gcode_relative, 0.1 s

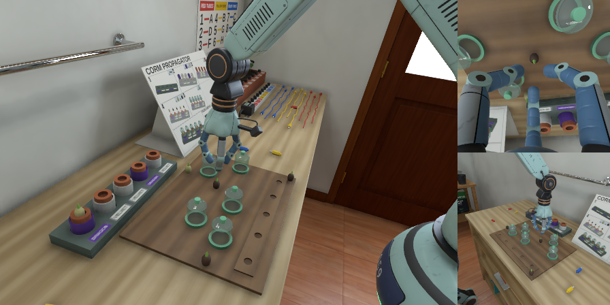R 489 -138 95, -1 0 -100, 59 81 -1, 31, tips 0 -23 146, 20 12 147, -21 12 146. Base. Camera 279 454 481, 26 -83 -49, -93 -35 11

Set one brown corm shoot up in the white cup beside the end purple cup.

G91 G1 X0.6 Y0.3 Z-8.2 A0.0 B0.0 C0.0 S31.3
